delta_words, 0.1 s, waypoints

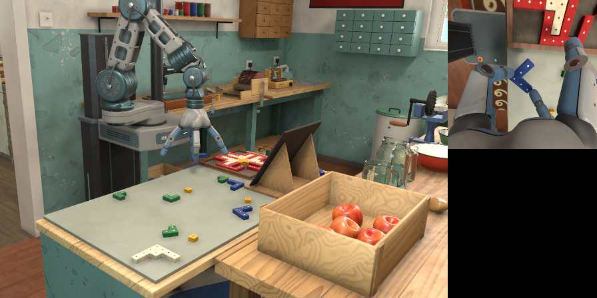R -88 429 1410, 0 100 0, 16 -1 -99, 51, tips 0 -35 157, 106 0 151, 0 34 157, -105 0 151. Base. Camera 507, 1 28 96, 100 -3 0

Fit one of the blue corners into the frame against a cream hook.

R right 13 down 2 away 15 ccw 9 close 14t500504498i500500501m500492497r500500500 B500500500
